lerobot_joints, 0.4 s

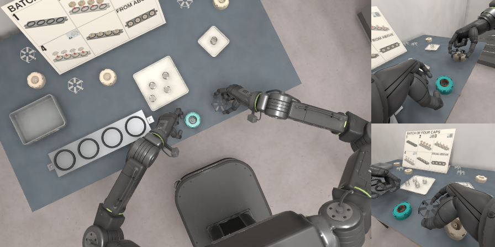R joints 33 55 -52 118 53 -39 61, 475 -105 73, -7 64 -76, 99 12 0, 33, tips 12 7 104, 13 69 105, 6 38 53, -8 35 48, -18 34 43. L joints 35 40 -49 112 61 -55 35, 460 39 66, -25 -47 -85, -89 46 0, 22, tips 13 -15 90, 14 -63 91, 5 -37 62, -8 -34 56, -18 -33 50. Torso joints 700. Base. Camera 411 63 1149, 4 -3 -100, -39 -92 1
{"right_j1.pos": 32.6, "right_j2.pos": 55.5, "right_j3.pos": -52.1, "right_j4.pos": 117.8, "right_j5.pos": 53.2, "right_j6.pos": -39.1, "right_j7.pos": 60.8, "right_grip.pos": 41, "right_thumb_x.pos": 12.4, "right_thumb_y.pos": 7.3, "right_thumb_z.pos": 104.5, "right_index_x.pos": 12.8, "right_index_y.pos": 68.7, "right_index_z.pos": 105.3, "right_middle_x.pos": 5.5, "right_middle_y.pos": 37.7, "right_middle_z.pos": 52.7, "right_ring_x.pos": -8.2, "right_ring_y.pos": 34.6, "right_ring_z.pos": 47.7, "right_little_x.pos": -18.1, "right_little_y.pos": 33.8, "right_little_z.pos": 43.5, "left_j1.pos": 34.8, "left_j2.pos": 40.4, "left_j3.pos": -49.4, "left_j4.pos": 112.3, "left_j5.pos": 61.3, "left_j6.pos": -55.3, "left_j7.pos": 34.8, "left_grip.pos": 27, "left_thumb_x.pos": 13.1, "left_thumb_y.pos": -15.4, "left_thumb_z.pos": 90.4, "left_index_x.pos": 13.7, "left_index_y.pos": -62.6, "left_index_z.pos": 91.2, "left_middle_x.pos": 5.2, "left_middle_y.pos": -36.7, "left_middle_z.pos": 62.1, "left_ring_x.pos": -8.0, "left_ring_y.pos": -33.7, "left_ring_z.pos": 55.6, "left_little_x.pos": -18.1, "left_little_y.pos": -33.2, "left_little_z.pos": 49.7, "t1.pos": 699.8, "forward.pos": 0.0, "left.pos": 0.0, "turn_left.pos": 0.0}

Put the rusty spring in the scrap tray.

{"right_j1.pos": 32.8, "right_j2.pos": 56.2, "right_j3.pos": -52.1, "right_j4.pos": 117.5, "right_j5.pos": 54.6, "right_j6.pos": -38.7, "right_j7.pos": 59.9, "right_grip.pos": 23, "right_thumb_x.pos": 12.7, "right_thumb_y.pos": 19.7, "right_thumb_z.pos": 103.7, "right_index_x.pos": 13.8, "right_index_y.pos": 55.9, "right_index_z.pos": 103.6, "right_middle_x.pos": 5.5, "right_middle_y.pos": 37.7, "right_middle_z.pos": 52.6, "right_ring_x.pos": -8.2, "right_ring_y.pos": 34.2, "right_ring_z.pos": 48.2, "right_little_x.pos": -17.9, "right_little_y.pos": 33.8, "right_little_z.pos": 43.5, "left_j1.pos": 34.8, "left_j2.pos": 40.4, "left_j3.pos": -49.4, "left_j4.pos": 112.4, "left_j5.pos": 61.2, "left_j6.pos": -55.2, "left_j7.pos": 34.8, "left_grip.pos": 27, "left_thumb_x.pos": 13.1, "left_thumb_y.pos": -15.2, "left_thumb_z.pos": 90.5, "left_index_x.pos": 13.7, "left_index_y.pos": -62.8, "left_index_z.pos": 91.3, "left_middle_x.pos": 5.2, "left_middle_y.pos": -36.8, "left_middle_z.pos": 62.2, "left_ring_x.pos": -8.0, "left_ring_y.pos": -33.7, "left_ring_z.pos": 55.7, "left_little_x.pos": -18.0, "left_little_y.pos": -33.3, "left_little_z.pos": 49.6, "t1.pos": 699.8, "forward.pos": -0.1, "left.pos": 0.0, "turn_left.pos": 0.0}
